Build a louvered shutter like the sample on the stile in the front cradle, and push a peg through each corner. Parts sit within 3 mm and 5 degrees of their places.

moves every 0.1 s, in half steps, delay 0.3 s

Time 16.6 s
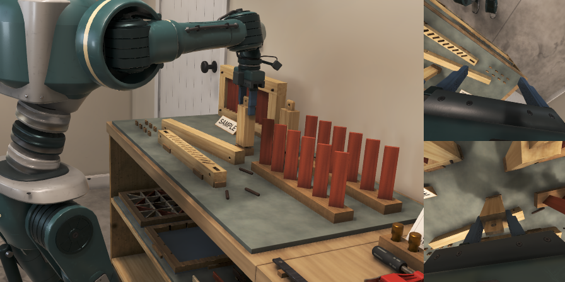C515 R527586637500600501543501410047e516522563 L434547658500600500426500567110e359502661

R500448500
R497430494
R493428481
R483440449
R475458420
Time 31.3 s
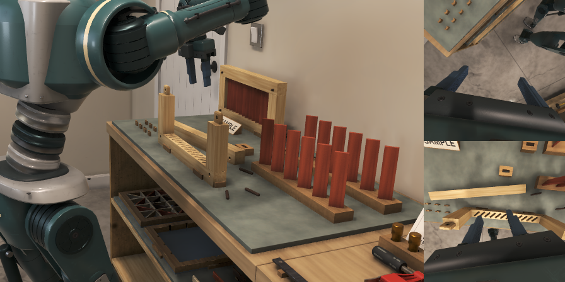C515 R496565626512599509573498431051e522506551 L396556662500600500455500410110e324520648

R579512438493472507500
R579514438493474507500
R580516436493478505500
R579522438494482503500e514512443
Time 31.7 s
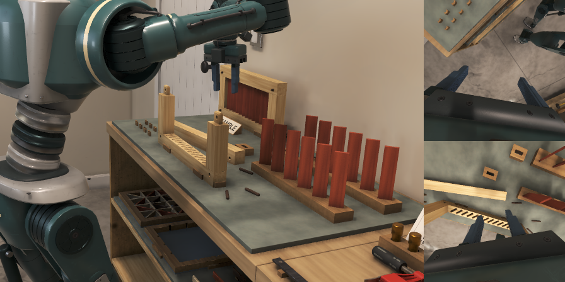C515 R514567613505600505586499449048e531510535 L396556662500600500456500410110e324520648

R575528444495484503500e509510449
R556530459e507516465
R534530476
R514518488
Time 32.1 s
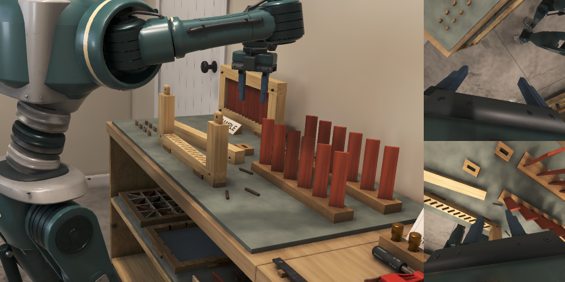C515 R532571599500600501593500464048e534514522 L396556662500600500455500410110e324520648

R503506496
hold
R500500502
hold
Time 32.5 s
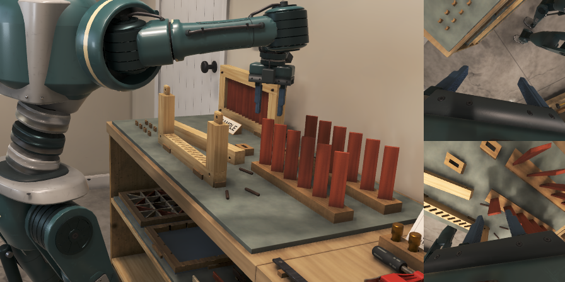C515 R539576594500600501594501466048e535516519 L396556663500600500456500410110e324520648

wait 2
R500512500500500500497
R500524502500500500494
R500528500
R500526500
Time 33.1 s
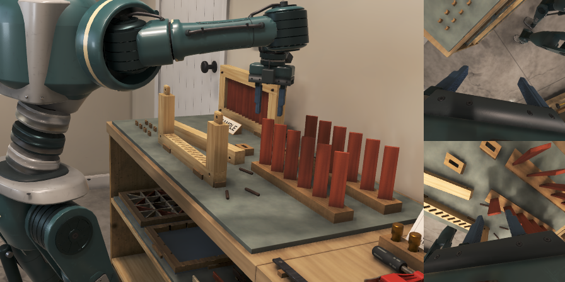C515 R539577594500600501594500466048e535517519 L396556662500600500455500410110e324520648

R500516500
hold
hold
R500500500500500500460
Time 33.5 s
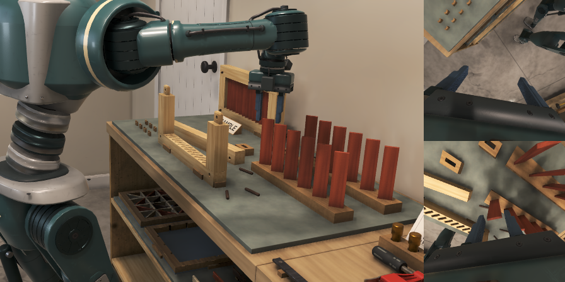C515 R539582595500600501594500466042e535519520 L396556662500600500455500410110e324520648

R500500500500500500460
R500500500500500500460
R500500500500500500467
hold
hold
